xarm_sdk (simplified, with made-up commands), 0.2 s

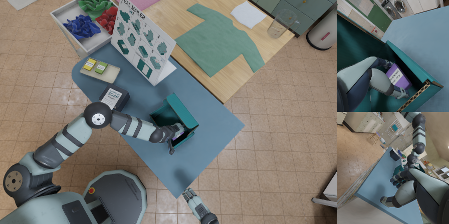R 457 -196 985, 1 24 -97, 7 97 24, 45, tips 13 11 104, 17 69 105, 4 68 105, -10 69 102. L 616 73 883, 0 1 -100, -100 4 0, 71, tips 13 2 105, 20 -83 106, 5 -80 106, -8 -36 46. Base. Camera 412 -31 1814, 25 23 -94, 79 -61 6
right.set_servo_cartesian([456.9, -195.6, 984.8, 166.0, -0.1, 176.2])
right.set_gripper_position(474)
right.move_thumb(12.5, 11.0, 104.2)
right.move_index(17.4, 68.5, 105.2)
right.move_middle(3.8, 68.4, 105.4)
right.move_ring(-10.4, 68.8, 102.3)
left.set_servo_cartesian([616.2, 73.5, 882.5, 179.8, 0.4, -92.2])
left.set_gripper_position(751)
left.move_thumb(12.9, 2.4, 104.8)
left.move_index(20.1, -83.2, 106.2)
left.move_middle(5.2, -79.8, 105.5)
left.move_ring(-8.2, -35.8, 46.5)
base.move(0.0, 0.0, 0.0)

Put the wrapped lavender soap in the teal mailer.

right.set_servo_cartesian([456.5, -195.4, 985.0, 166.1, -0.1, 176.2])
right.set_gripper_position(473)
right.move_thumb(12.5, 10.8, 104.2)
right.move_index(17.4, 68.3, 105.2)
right.move_middle(3.8, 69.0, 105.3)
right.move_ring(-10.4, 68.6, 102.3)
left.set_servo_cartesian([615.4, 70.2, 877.8, 179.8, 0.3, -92.2])
left.set_gripper_position(597)
left.move_thumb(12.7, -9.2, 106.3)
left.move_index(19.1, -79.9, 106.9)
left.move_middle(5.3, -71.6, 105.2)
left.move_ring(-8.2, -35.9, 46.4)
base.move(-0.1, 0.0, 0.0)
